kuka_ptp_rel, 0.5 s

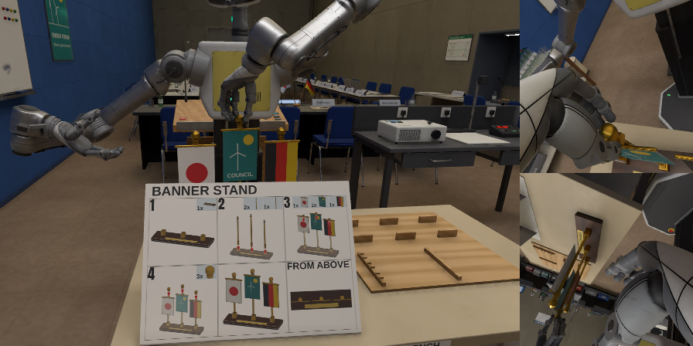R joints -10 53 20 88 -53 100 -76, 406 -427 293, 23 91 33, -10 36 -93, 104, tips 9 -10 133, 25 112 135, 7 113 135, -11 113 131. L joints 115 38 -115 92 -15 61 76, 481 -47 351, 0 0 -100, 78 63 0, 26, tips 15 -30 134, 25 -72 135, 6 -71 136, -11 -72 132. Torso joints 788. Base. Camera 1476 -156 509, -94 16 -31, 16 99 2

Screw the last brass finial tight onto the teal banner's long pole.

L: PTP_REL {A1 -1.01, A2 -4.75, A3 2.06, A4 -6.84, A5 -3.28, A6 12.55, A7 -11.13}
L: GRIP(2.9)
L: SET_thumb({thumb_x 1.9, thumb_y -17.5, thumb_z -5.9})
L: SET_index({index_x -1.0, index_y 9.5, index_z -2.9})
L: SET_middle({middle_x 0.0, middle_y 5.9, middle_z -2.7})
L: SET_ring({ring_x 0.0, ring_y 5.7, ring_z 0.1})
